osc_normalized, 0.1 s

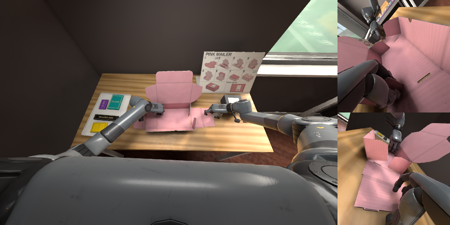R 502 -286 807, 1 18 -98, 32 93 18, 33, tips 17 12 110, 27 80 112, 6 44 75, -13 40 67. L 495 90 820, 20 1 -98, -17 98 -2, 0, tips 18 -39 123, 24 -53 124, 6 -52 123, -13 -50 120. Base. Head 3 61. Camera 109 2 1542, 48 2 -88, 4 -100 0

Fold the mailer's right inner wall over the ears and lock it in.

[-0.003, 0.021, 0.002, 0.000, 0.000, 0.000, 0.28, 0.000, 0.000, 0.000, 0.000, 0.000, 0.000, 0.000, 0.000, 0.000, 0.000, 0.000, 0.000, 0.000, 0.000, 0.000, 0.000, 0.000, 0.000, 1.00, 0.000, 0.000, 0.000, 0.000, 0.000, 0.000, 0.000, 0.000, 0.000, 0.000, 0.000, 0.000, 0.000, 0.000, 0.000, 0.000, 0.000]
